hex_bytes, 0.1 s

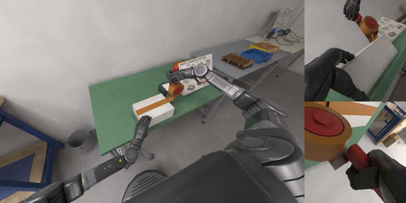R 114 389 616, -42 15 89, -74 51 -44, 0, tips 36 59 91, 19 32 78, 7 31 76, -8 28 73, -19 29 70. L -30 620 342, 22 67 70, -21 74 -64, 96, tips 15 13 123, 21 -106 124, 4 -107 125, -13 -107 122, -28 -104 102. Base. Head -24 47. Camera 689, 0 74 68, 100 0 0

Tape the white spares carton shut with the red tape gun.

7BA7F07EF8058057CEFFF800800800800800800800800800800800800800800800800800800800800800106800800800800800800800800800800800800800800800800800800800800
